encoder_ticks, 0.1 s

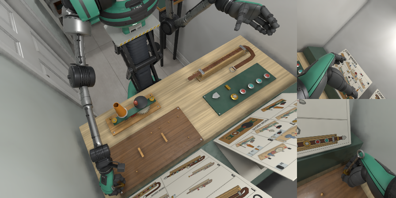R joints 45 31 -23 41 25 -41 55, 661 -456 27, 30 25 -92, 64 -76 0, 3, tips 15 33 123, 16 58 125, 6 43 71, -10 40 63, -21 39 57. L joints 2 -1 16 140 19 -55 74, 486 260 391, 80 -60 -5, -60 -80 -2, 96, tips 15 12 123, 21 -106 124, 4 -106 125, -13 -107 122, -28 -104 102. Torso joints 400. Base. Camera 684 -247 770, -40 14 -91, 51 86 -9
2559,2398,1784,2509,2329,1586,2671,3,15,33,123,16,58,125,6,43,71,-10,40,63,-21,39,57,2075,2034,2232,3642,2269,1425,2887,96,15,12,123,21,-106,124,4,-106,125,-13,-107,122,-28,-104,102,400,0,0,2048

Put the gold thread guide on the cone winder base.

2525,2432,1797,2617,2329,1521,2696,0,17,51,117,19,41,118,6,43,69,-10,40,61,-20,39,55,2074,2034,2232,3643,2269,1425,2887,96,15,12,123,21,-106,124,4,-106,125,-13,-107,122,-28,-104,102,400,0,0,2048
